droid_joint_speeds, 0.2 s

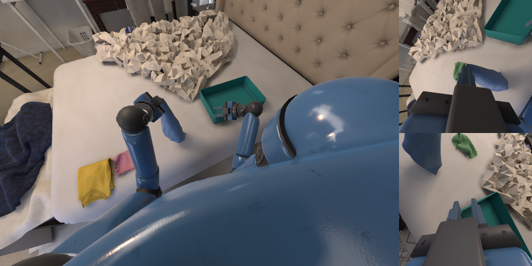R joints 41 -3 122 49 -96 -104, 465 -330 189, 67 42 -62, 74 -34 58, 28. L joints -33 19 135 -2 -100 -48, 512 -49 374, 70 -40 -59, -71 -34 -61, 1. Torso joints 586. Base. Camera 88 -29 809, 42 -21 -88, -45 -89 0

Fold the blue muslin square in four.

[0.00, 0.00, 0.00, 0.00, 0.00, 0.00, 0.70, 0.16, 0.08, 0.23, 0.04, -0.11, -0.17, 1.00, 0.000, 0.000, 0.000, 0.00]
